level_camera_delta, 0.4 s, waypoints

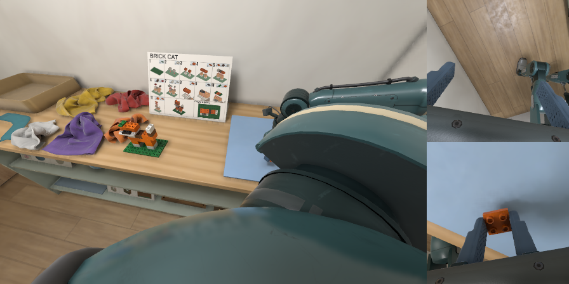R 208 402 320, 0 100 0, 83 0 56, 31. L -550 238 -185, 0 100 0, 72 0 69, 110. Base. Head -44 46. Camera 463, 0 72 69, 100 0 0

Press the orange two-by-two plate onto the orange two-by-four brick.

R365451526500477500470 L500500500 B500500500 E501500
